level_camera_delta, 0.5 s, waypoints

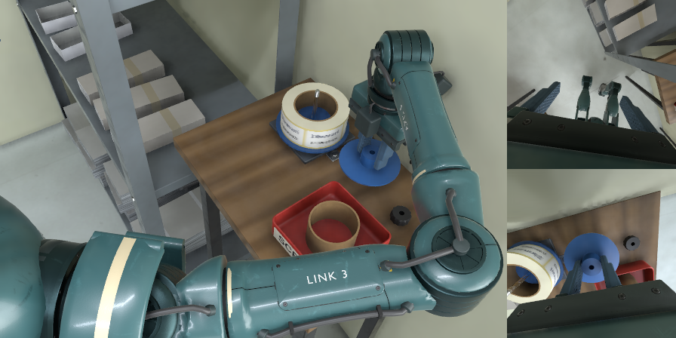R 207 632 539, 0 100 1, 53 1 -85, 33. L -428 443 598, 0 100 0, 99 0 -15, 110. Base. Camera 712, 1 78 62, 100 -1 0

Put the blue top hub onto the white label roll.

R461428555500500500467 L500500500 B500500500
